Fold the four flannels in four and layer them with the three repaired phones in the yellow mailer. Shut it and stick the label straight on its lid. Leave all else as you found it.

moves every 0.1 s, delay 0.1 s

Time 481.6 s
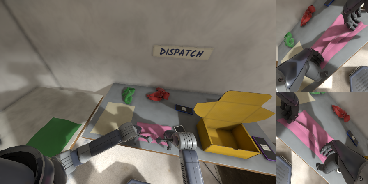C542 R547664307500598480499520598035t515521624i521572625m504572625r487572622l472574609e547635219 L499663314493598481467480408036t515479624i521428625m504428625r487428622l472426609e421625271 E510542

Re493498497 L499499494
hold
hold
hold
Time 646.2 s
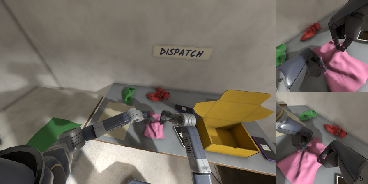C542 R542657343474597498493500600000t516538625i516553626m507545563r490543556l478542551e565634245 L520666347523596488462497408000t516464625i516447626m507455563r490457556l478458551e427615293 E510542

R500496499 L499492499501501501500
R501493499500498499500 L499486500502502501500
R501491499501497498500 L498480499502502501500
R500489498501498498500 L498478498502502501500
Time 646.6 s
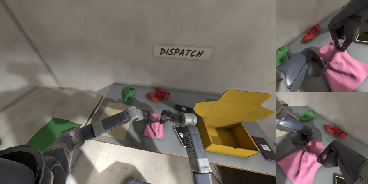C543 R543655342475597498491500600000t516538625i516553626m507545563r490543556l478542551e565634245 L520662347522597489460498408000t516464625i517448626m507455563r490457556l478458551e427614294 E510542

R500488498501498498500 L499477498502503501500e496489509
R500487499501496498500 L500477498502504502500e496487511
R500486499500495498500 L499478498501504502500e497487510
R500484497500496497500 L500478497501505502500
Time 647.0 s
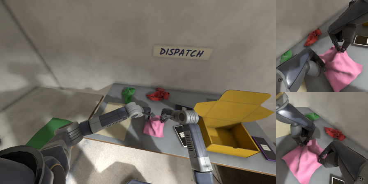C543 R543650342478598498486499599000t516538625i516553626m507545563r490543556l478542551e566633247 L519652347519598491456500410000t516464625i517448626m507455563r490457556l478458551e425610297 E510542

R499484496501495497500 L500478495502505503500
R499483495501495497500 L499478494502505503500
R499482494501495497500 L499478494501505502500
R499481493500495497500 L499479493501505502500
